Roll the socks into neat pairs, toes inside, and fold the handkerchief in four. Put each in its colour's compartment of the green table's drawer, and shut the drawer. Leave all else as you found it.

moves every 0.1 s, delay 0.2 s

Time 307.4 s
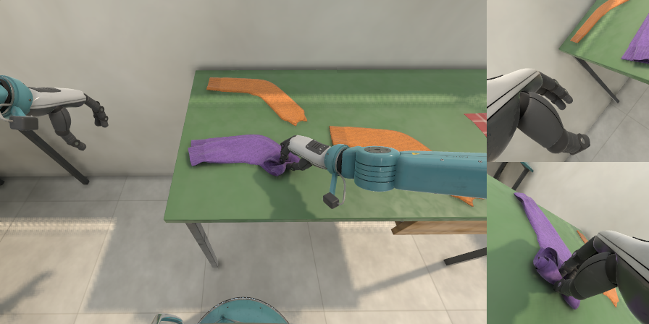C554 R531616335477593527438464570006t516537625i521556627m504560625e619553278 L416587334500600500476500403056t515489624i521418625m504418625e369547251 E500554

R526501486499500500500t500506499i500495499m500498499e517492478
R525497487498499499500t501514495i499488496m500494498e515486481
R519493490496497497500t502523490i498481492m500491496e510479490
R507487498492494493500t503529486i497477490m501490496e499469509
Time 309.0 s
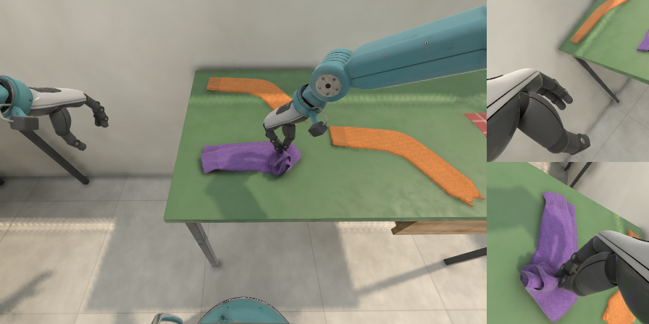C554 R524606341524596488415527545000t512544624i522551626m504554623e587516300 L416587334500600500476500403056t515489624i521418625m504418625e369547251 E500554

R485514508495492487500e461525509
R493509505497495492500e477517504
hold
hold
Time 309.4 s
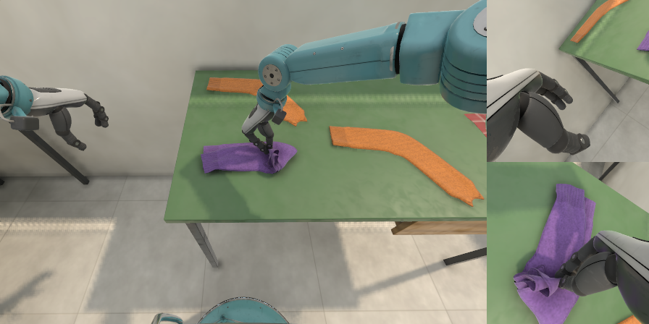C554 R517612344546587483418549529000t512544624i522551626m504554624e567527306 L416587334500600500476500403056t515489624i521418625m504418625e369547251 E500554

hold
hold
R500499500t506521490i497483492m500497498
R500498500t504504497i499499498m500507500e503503500
Rt504482501i499517501m500517502e504505500
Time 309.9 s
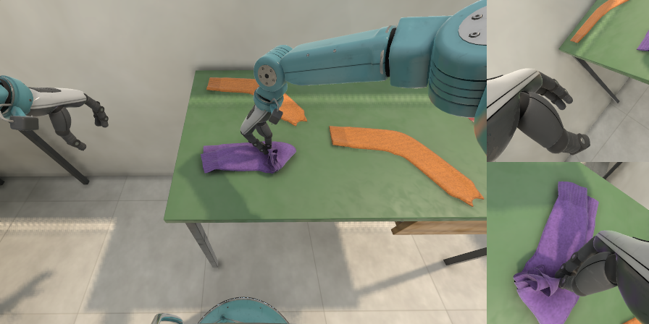C554 R517612345547587483418550528000t512544624i522551626m504554624e565529307 L416587334500600500476500403056t515489624i521418625m504418625e369547251 E500554

Rt504472501i499523500m500520502
R500499500t505470501i499522499m500516501
Rt501484500i500514499m500508500
R500499500t500495500
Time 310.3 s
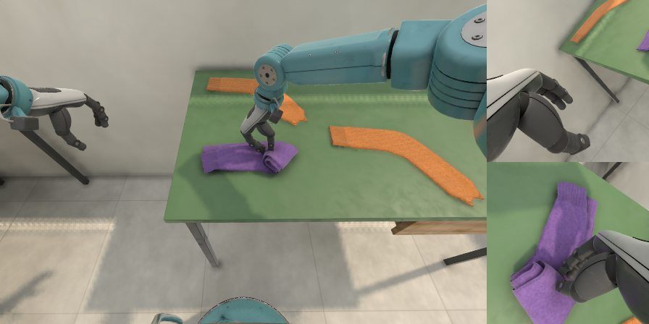C554 R517611345547587483418550529020t514532624i521564626m504569625e566530307 L416587334500600500476500403056t515489624i521418625m504418625e369547251 E500554

R500498500i500502500
R499494501
R498490501
R500486499501501502500
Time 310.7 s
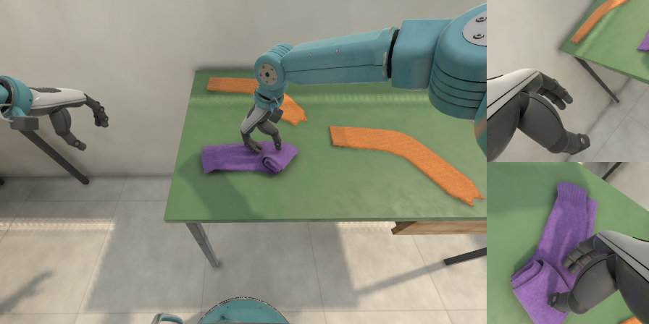C554 R517611345547587483418550529046t515516624i521577625m504577625e566530307 L416587334500600500476500403056t515489624i521418625m504418625e369547251 E500554

R503485497503502505500
R509488495506504511500
R514492492509506517500
R520496488511508521500
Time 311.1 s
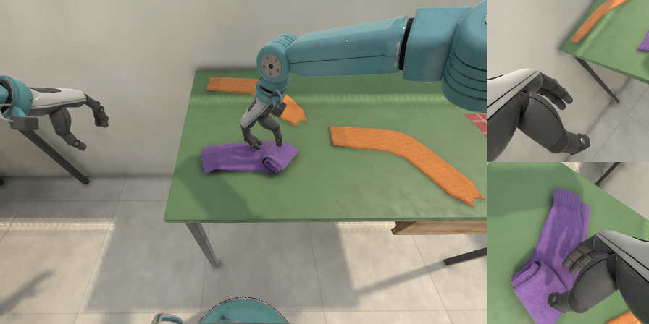C554 R517606344544589485417546531045t515517624i521577625m504577625e570527306 L416587334500600500476500403056t515489624i521418625m504418625e369547251 E500554

R523498486512509524500
R523500486512509525500
R521501486511509524500
R518501487509507521500
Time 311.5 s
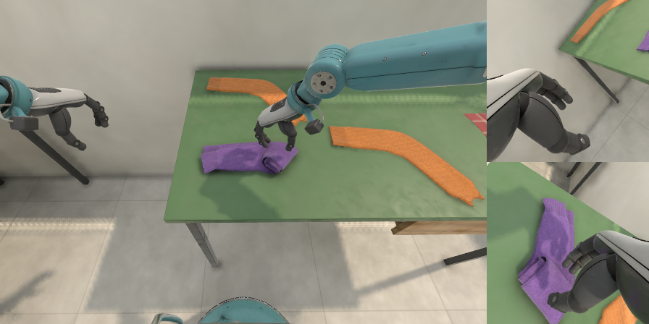C554 R523604341515599496412515545045t515517624i521577625m504577625e594524299 L416587334500600500476500403056t515489624i521418625m504418625e369547251 E500554

R514501489508505517500
R508501494505503510500
R503501498
R500500500
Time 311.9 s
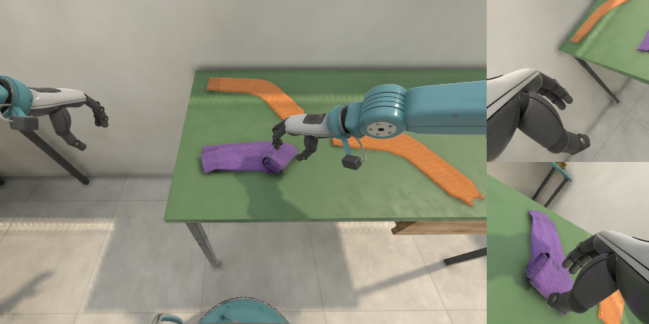C554 R530604336485598511418482554045t515517624i521577625m504577625e614532286 L416587334500600500476500403056t515489624i521418625m504418625e369547251 E500554

hold
R500501500t500503500i500498500m500498500
R500507502500502499500t500505500i500495500m500495500
R499515504500504500500t500505500
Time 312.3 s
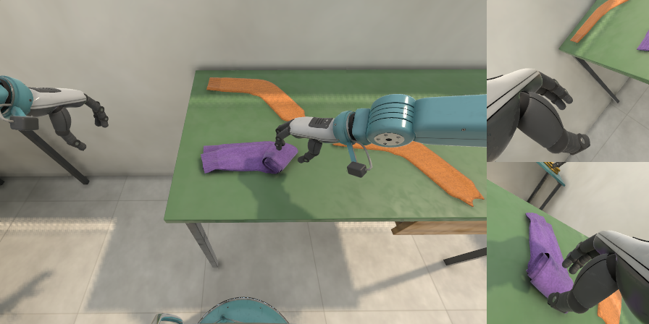C554 R531604335482598512419478554045t515517624i521577625m504577625e616534284 L416587334500600500476500403056t515489624i521418625m504418625e369547251 E500554

R499520506500505500500t500504500i500495500m500495500
R499522507500505500500t500504500i500496500m500495500
R499521506500505500500i500496500m500495500
R499518505500504500500t500504500i500496500m500495500
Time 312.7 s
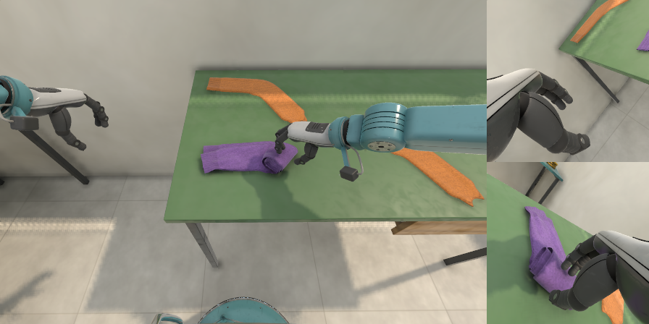C554 R530609337483598513421479558036t515521624i521572625m504572625e616539284 L416587334500600500476500403056t515489624i521418625m504418625e369547251 E500554

R500511503500503500500t500504500i500496500m500495500
R501506501t500504500i500496500m500496500
Rt500504500m500496501
Rt500504500i500497501
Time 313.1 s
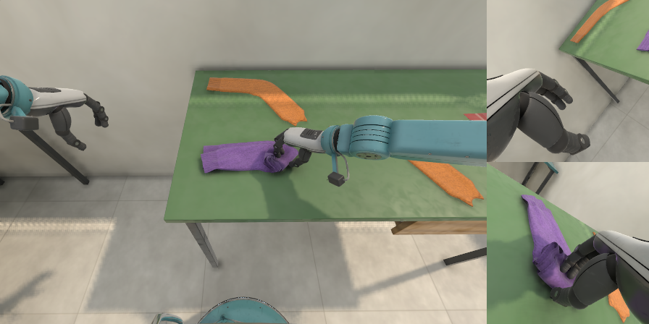C554 R530615339483597514425478562025t516525624i521566625m504565625e614546285 L416587334500600500476500403056t515489624i521418625m504418625e369547251 E500554

Rt500504500i500497500m500496500
Rt499505500i500496500m500501500
Rt499505500i500494500m500501500
Rt500505500i500497500
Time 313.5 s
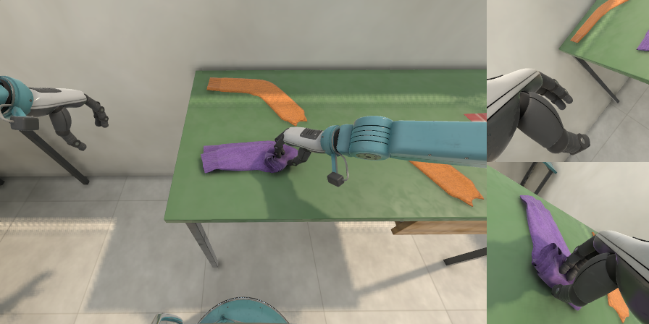C554 R529615339482597515425477562018t516530624i521563626m504563625e615547285 L416587334500600500476500403056t515489624i521418625m504418625e369547251 E500554

Rt500505500i500500499
Rt500505500i500500499
Rt500505499
Rt500505500i500499500
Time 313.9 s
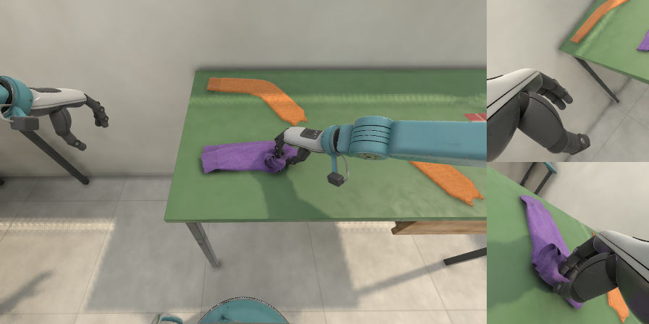C554 R529615339482597515425477562014t515535625i521563626m504564625e615547285 L416587334500600500476500403056t515489624i521418625m504418625e369547251 E500554

Rt500505500
R504507500
R510506497t499507499
R518506495
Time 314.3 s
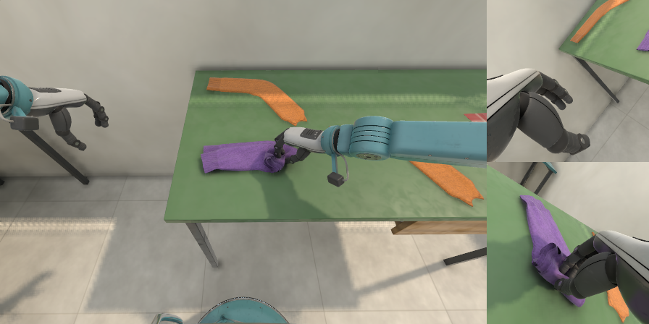C554 R530615339482597514425477562010t516539625i521564626m504564625e615547285 L416587334500600500476500403056t515489624i521418625m504418625e369547251 E500554

R526505492e512491488
R531504490t500504500m500499500e514488485
R533504489e516487482
R532503489t501508496i499491497m500496498e514485483
